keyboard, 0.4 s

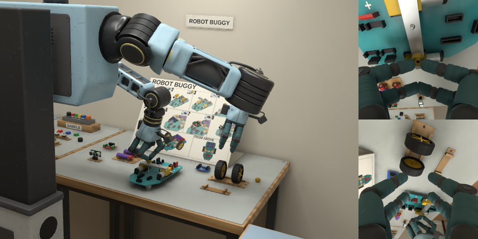R 172 403 1244, -24 97 3, -12 0 -99, 30, tips 19 -23 130, 19 23 131, -19 23 131, -19 -23 131. L -97 475 1269, -18 97 15, -60 1 -80, 6, tips 19 10 109, 19 -12 109, -19 -5 106, -19 4 106. Base. Camera 534, 1 25 97, 100 -4 0

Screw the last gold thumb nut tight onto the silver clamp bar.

L> d13 w6 e43 x6
